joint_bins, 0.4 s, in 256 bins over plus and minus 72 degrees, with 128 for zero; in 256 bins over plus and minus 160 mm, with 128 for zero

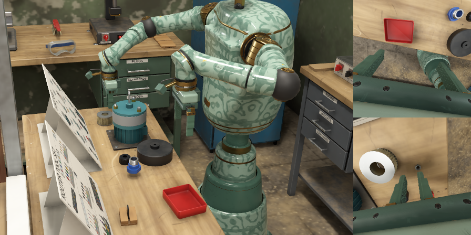R joints 74 43 -88 88 103 -93 74, 496 -248 55, 0 0 -100, 0 -100 0, 23. L joints 112 79 -99 119 137 -118 80, 372 382 263, 0 0 -100, 0 -100 0, 110. Torso joints 398. Base. Camera 822 1706 979, -27 -85 -45, -96 29 4

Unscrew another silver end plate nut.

144 121 126 142 144 113 154 53 128 128 128 128 128 128 128 255 128 128 128 128
